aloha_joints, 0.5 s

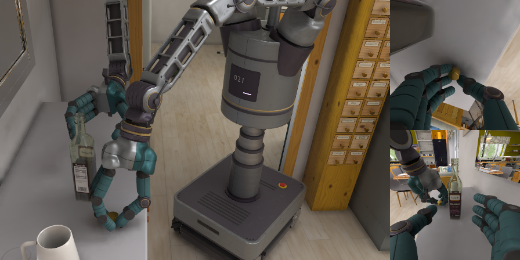R joints 30 65 15 100 122 47 -102, 898 -98 1004, 80 56 -21, 57 -82 0, 106, tips 0 -68 232, 37 66 235, 0 66 235, -37 66 235. L joints -14 83 -32 48 6 30 -32, 1031 136 880, 41 8 -91, -73 62 -27, 11, tips 0 19 230, 37 -21 234, 0 -21 234, -37 -12 231. Torso joints 229. Camera 1552 772 1649, -70 -51 -51, -62 78 7
[-0.241, 1.445, -0.555, 0.843, 0.104, 0.525, -0.555, 0.06, 0.000, 0.019, 0.230, 0.037, -0.021, 0.234, 0.000, -0.021, 0.234, -0.037, -0.012, 0.231, 0.522, 1.142, 0.268, 1.743, 2.132, 0.825, -1.781, 0.52, 0.000, -0.068, 0.232, 0.037, 0.066, 0.235, 0.000, 0.066, 0.235, -0.037, 0.066, 0.235, 0.229]

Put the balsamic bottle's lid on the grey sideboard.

[-0.241, 1.446, -0.554, 0.844, 0.104, 0.523, -0.554, 0.08, 0.000, 0.022, 0.231, 0.037, -0.022, 0.234, 0.000, -0.022, 0.234, -0.037, -0.014, 0.231, 0.522, 1.142, 0.268, 1.744, 2.133, 0.825, -1.781, 0.53, 0.000, -0.069, 0.232, 0.037, 0.066, 0.235, 0.000, 0.066, 0.235, -0.037, 0.066, 0.235, 0.229]
